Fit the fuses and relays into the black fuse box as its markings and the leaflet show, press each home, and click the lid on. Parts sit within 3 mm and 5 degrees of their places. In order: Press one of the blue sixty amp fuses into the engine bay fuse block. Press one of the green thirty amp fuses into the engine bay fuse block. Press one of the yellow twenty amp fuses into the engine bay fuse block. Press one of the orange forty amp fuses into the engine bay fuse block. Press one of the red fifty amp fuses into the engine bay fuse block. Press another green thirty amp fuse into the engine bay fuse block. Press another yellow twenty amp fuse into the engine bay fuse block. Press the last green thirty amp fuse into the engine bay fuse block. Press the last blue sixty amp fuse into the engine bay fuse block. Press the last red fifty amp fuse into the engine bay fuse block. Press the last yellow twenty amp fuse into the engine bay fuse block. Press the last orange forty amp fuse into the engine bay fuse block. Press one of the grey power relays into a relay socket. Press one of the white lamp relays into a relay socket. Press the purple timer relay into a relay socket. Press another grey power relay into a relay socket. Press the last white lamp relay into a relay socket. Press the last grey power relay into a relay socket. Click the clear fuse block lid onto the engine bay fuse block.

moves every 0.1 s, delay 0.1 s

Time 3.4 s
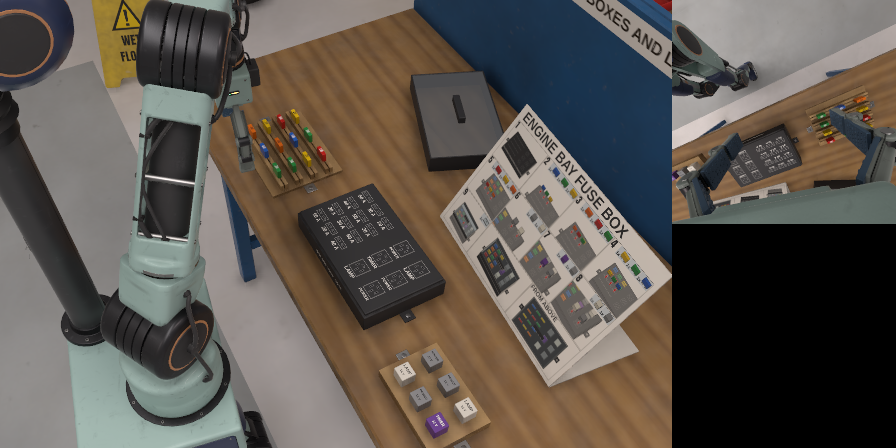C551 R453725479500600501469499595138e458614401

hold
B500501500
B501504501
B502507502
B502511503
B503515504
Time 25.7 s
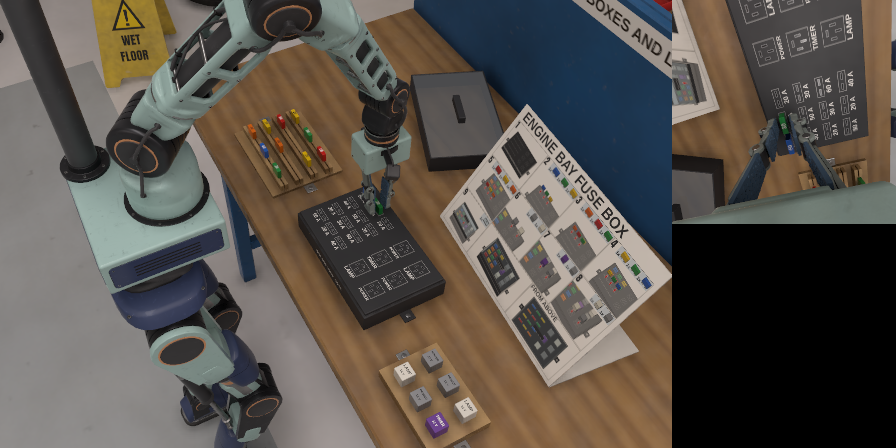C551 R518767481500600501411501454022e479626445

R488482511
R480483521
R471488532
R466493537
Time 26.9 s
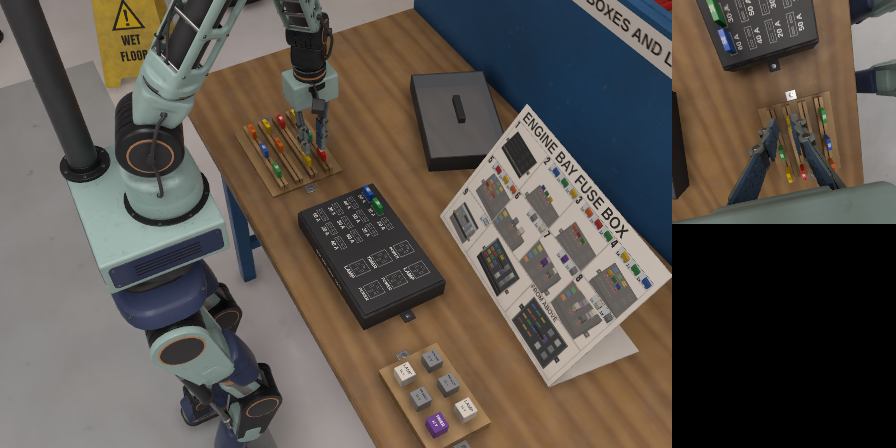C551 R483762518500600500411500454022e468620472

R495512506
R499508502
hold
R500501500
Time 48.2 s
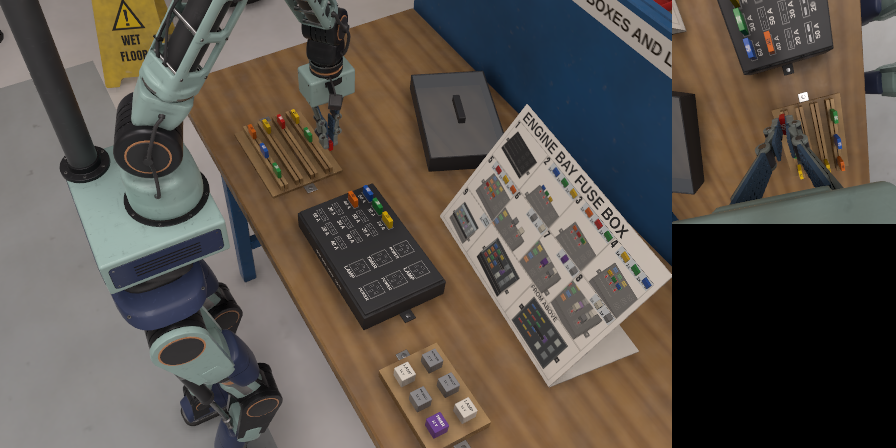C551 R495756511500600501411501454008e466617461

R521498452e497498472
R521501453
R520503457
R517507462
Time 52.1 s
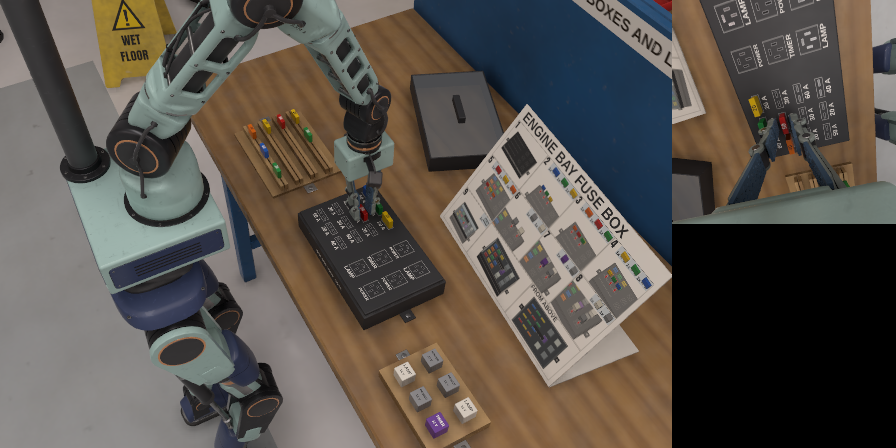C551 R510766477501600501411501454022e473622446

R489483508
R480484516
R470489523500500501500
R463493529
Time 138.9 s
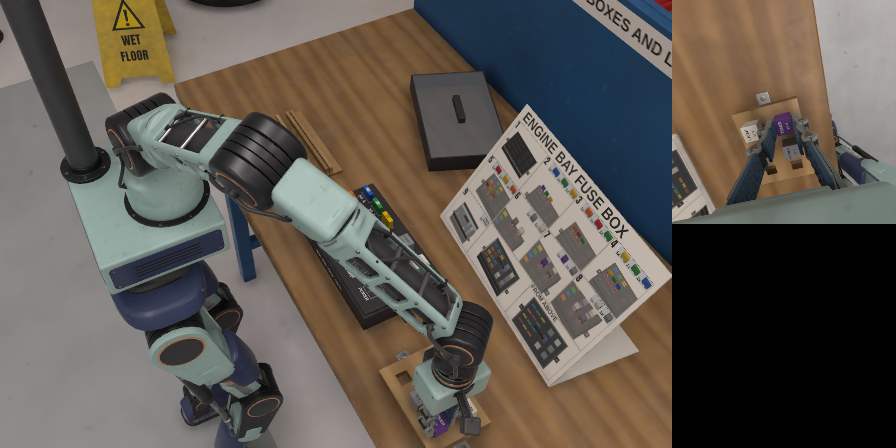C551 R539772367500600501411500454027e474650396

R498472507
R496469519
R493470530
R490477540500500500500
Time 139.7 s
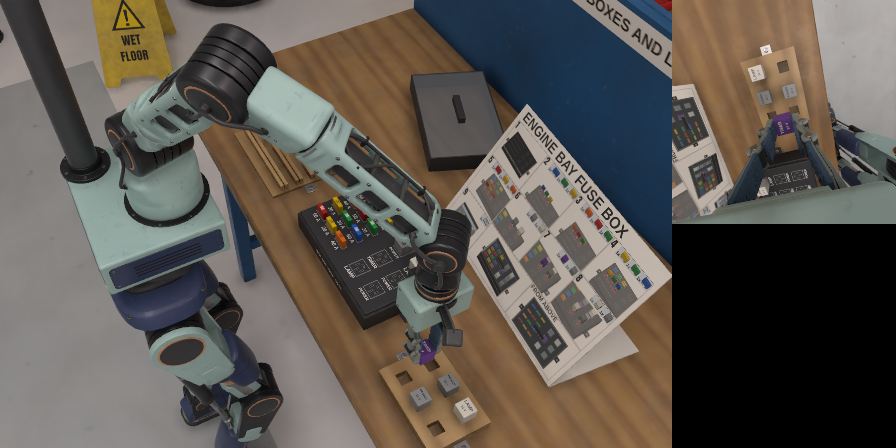C551 R532754398500600500411501454027e466629413

R488499550
R488500549
R489500549
R489501549500500500500
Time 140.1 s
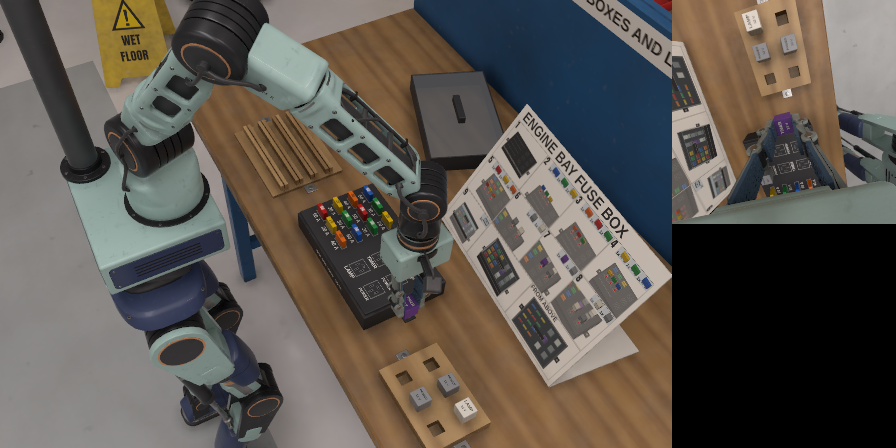C551 R527754417500600500411501454027e464623423

R488502550
R489503548
R490505545
R491507539
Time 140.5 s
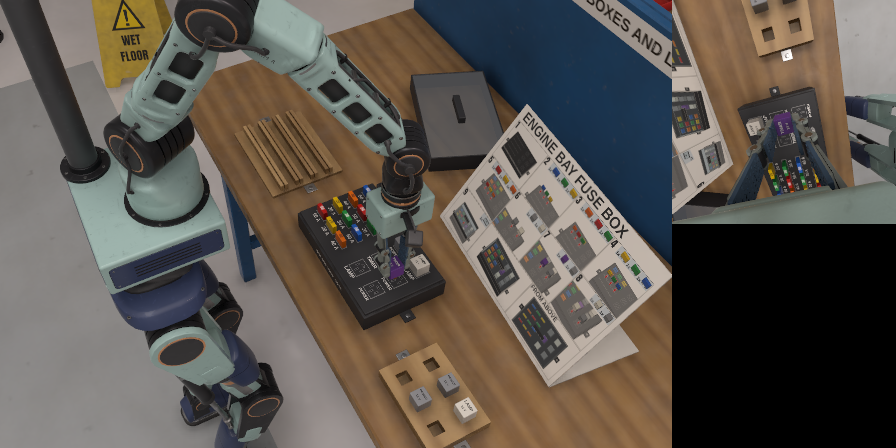C551 R522755438501600500411500454027e464619433

R492509532
R494512523
R497513515
R498512508
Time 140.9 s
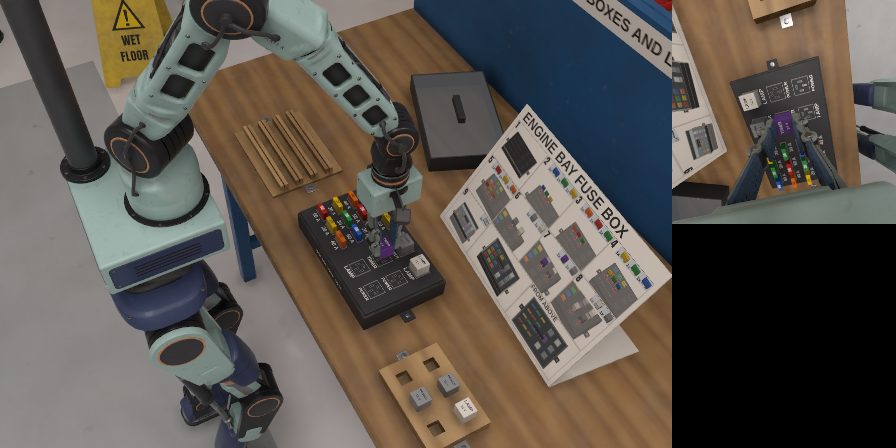C551 R520760449500600500411500454027e468620437

R499509503
R500504501
hold
hold
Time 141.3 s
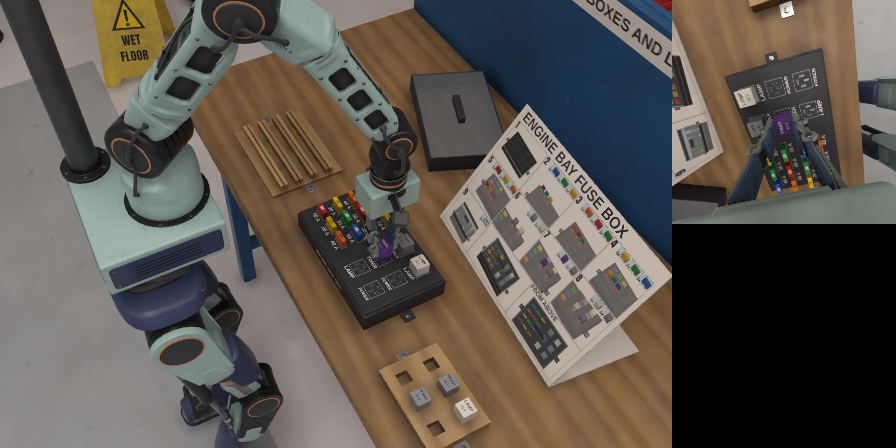C551 R519763450500600501411501454027e470621437

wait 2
R500502499
R501504499499500500500
R501506500
R500506500
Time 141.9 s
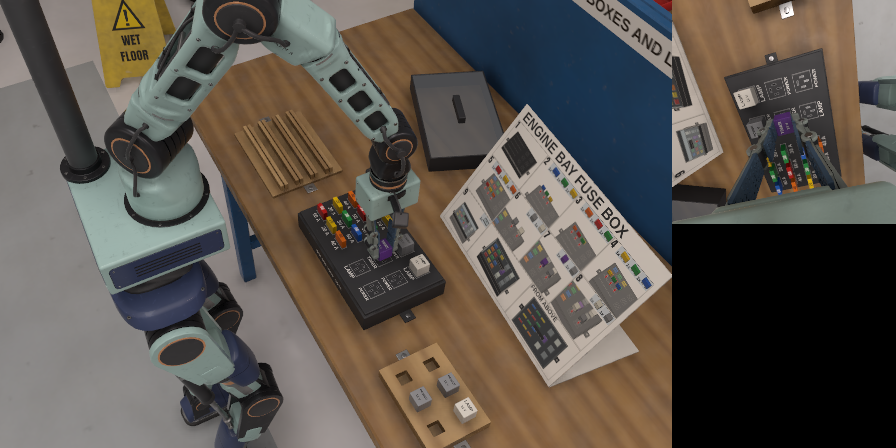C551 R520764450500600500411500454027e471622438

R500506500
R500509500
R500512500
R500515500
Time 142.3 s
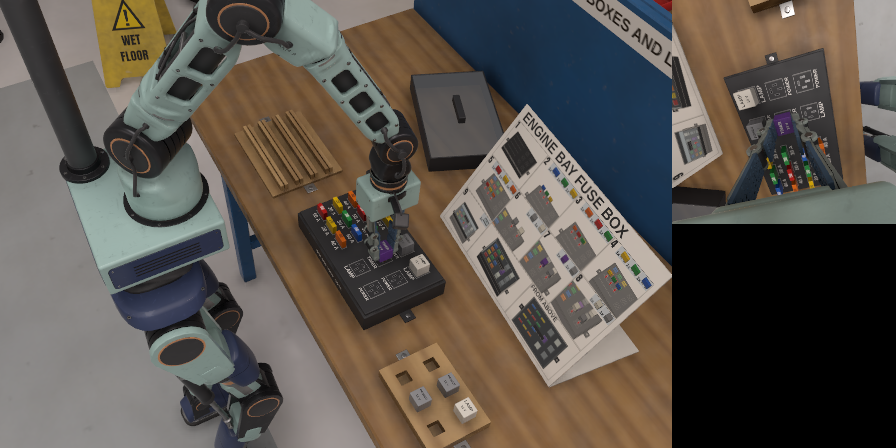C551 R520764450500600500411500454027e472622438

R500517500
R500517500
R499511500
R499507500
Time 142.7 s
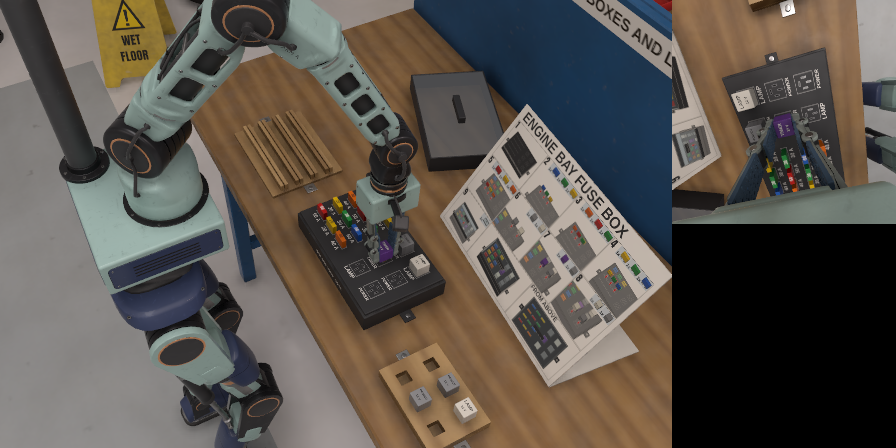C551 R520766450501600500411500454027e473623438

R500504500
R500502500
hold
hold
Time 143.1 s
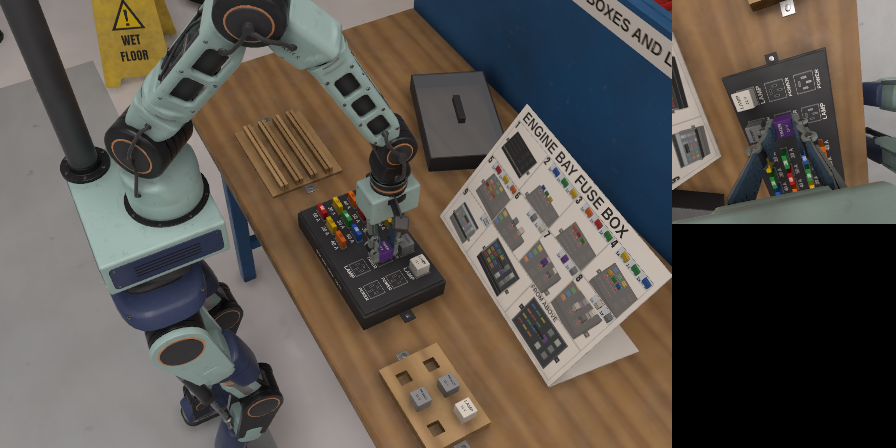C551 R520766450500600500411500454027e472623438

R499498500
R499494501
R500492500
R500492500
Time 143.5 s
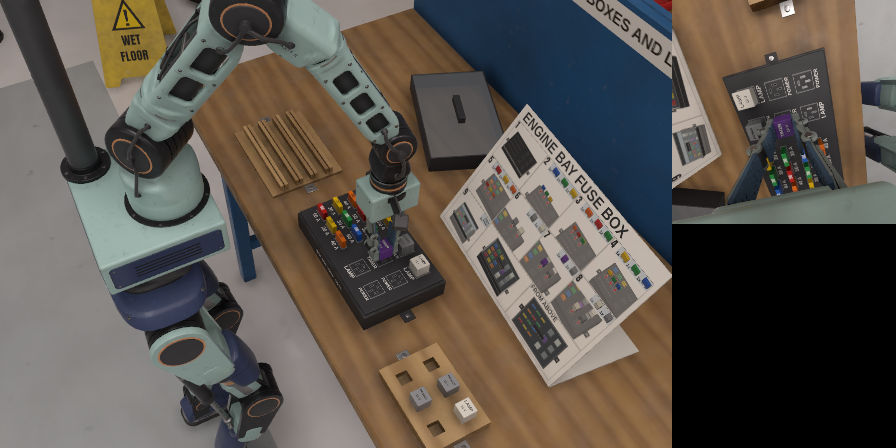C551 R519764450500600500411500454027e471622438

R500495500
R500497500
R500498500
hold
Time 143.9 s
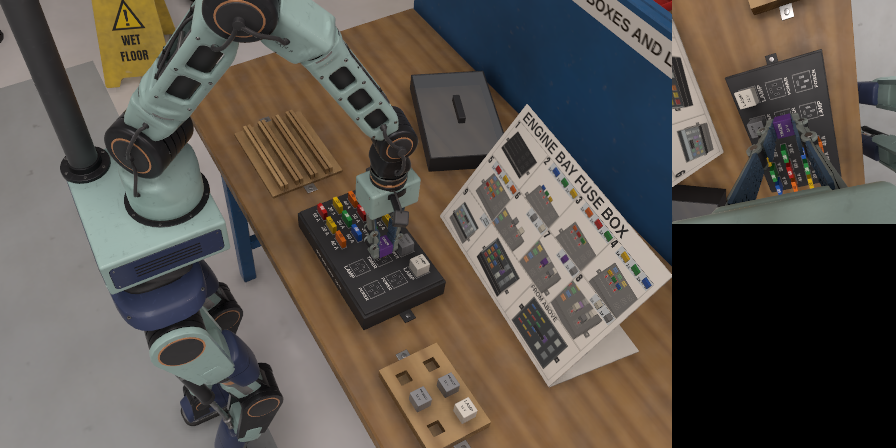C551 R519762450500600500411500454027e469621438

hold
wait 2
R500504501
R500507501
R500507500
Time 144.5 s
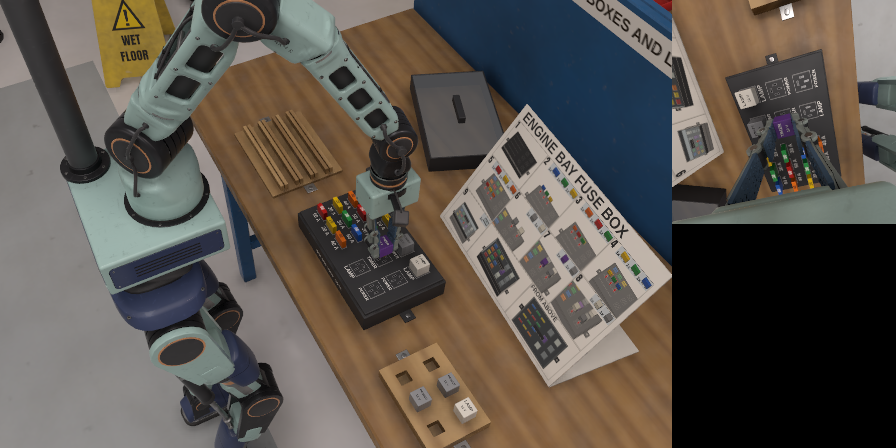C551 R519764450500600500411500454027e471622438

R500507500
R500507500
R501506500
R500506500
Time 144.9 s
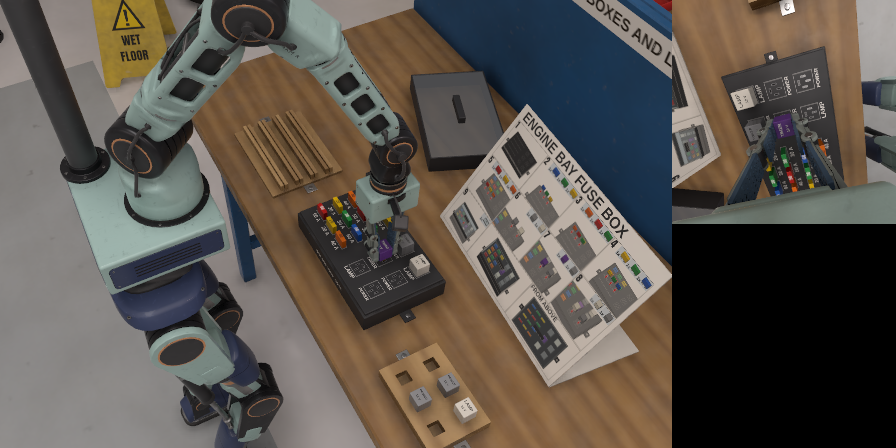C551 R519767450500600500411500454027e473623438

R500507500
R500509500
R500510500
R501511500
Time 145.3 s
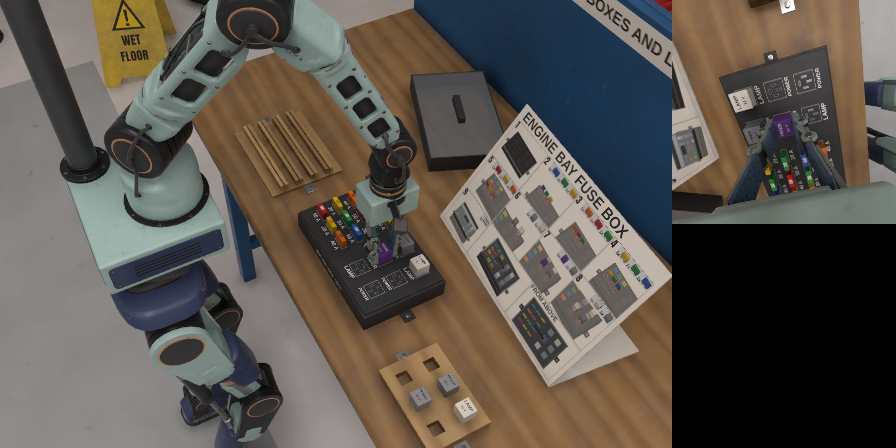C551 R519769450500600500411500454027e474624438

R501510500
R501506500
R500504500501500500500
R500501500
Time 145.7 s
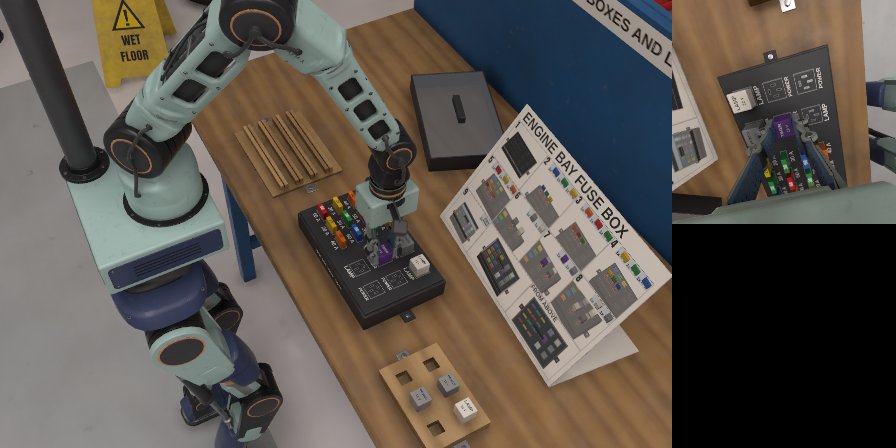C551 R519769450500600500411500454027e475624438

R500499500
hold
hold
R501499500500500500510
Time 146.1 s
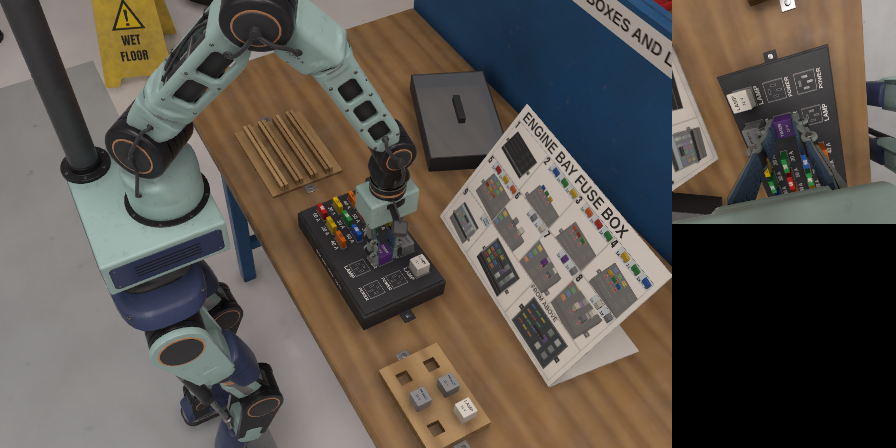C551 R519769450500600500411501454027e474624438

R501499500500500500508
hold
hold
R500496500
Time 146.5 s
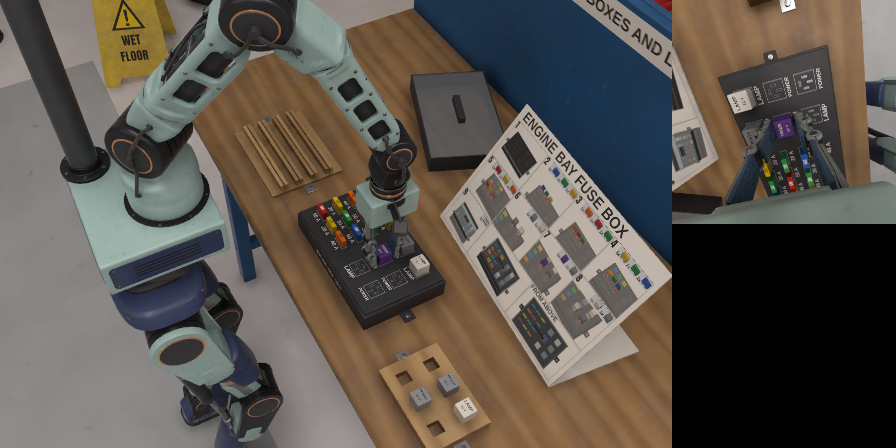C551 R519769450500600500411500454037e474624438

R500490501
R501482499
R501474496
R506473485500500500507
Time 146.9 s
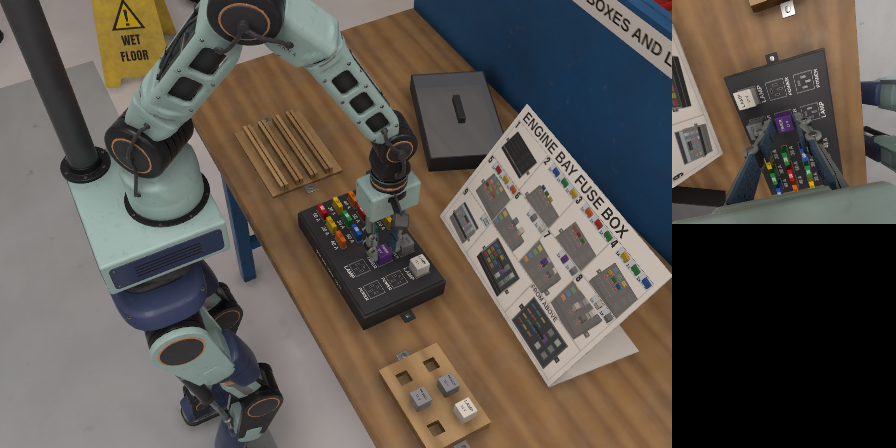C551 R520761449501600500411501454035e468620437

R512481468
R518490455501500501500
R520496449
R519498450
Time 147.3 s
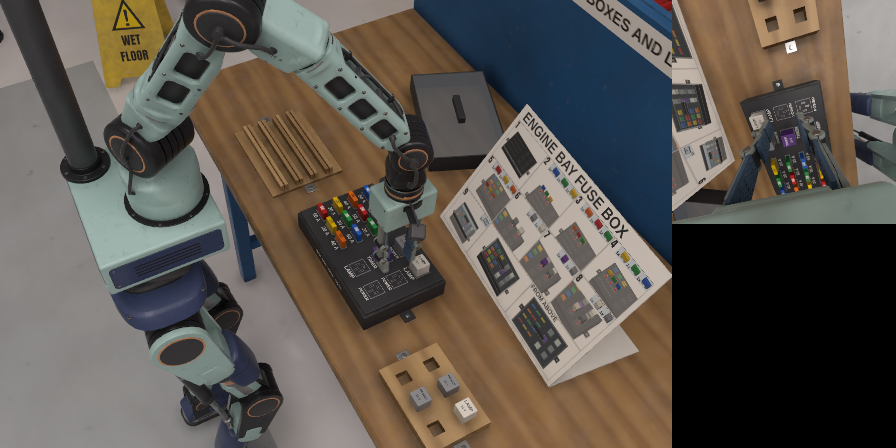C551 R527755432500600501411500454042e466621429

R520499449e504514473
R520500449
R520501449
R519503452
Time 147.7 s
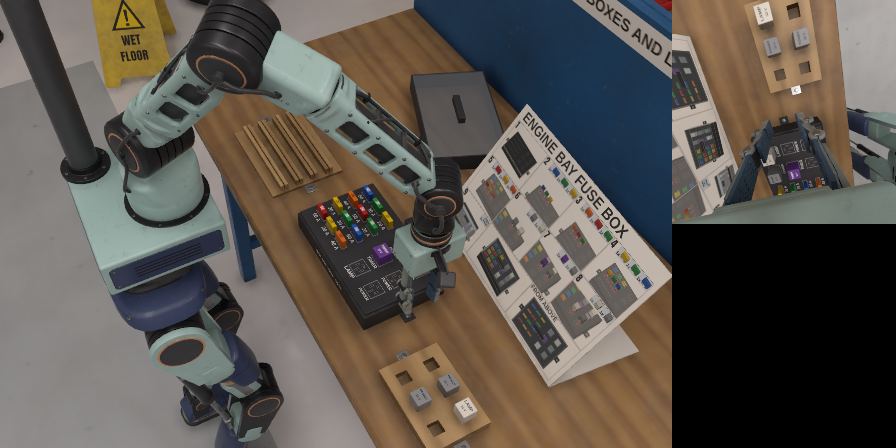C551 R535755410500600501411500454042e469628418

R519505452
R518508455500500500500
R516511461
R512515471
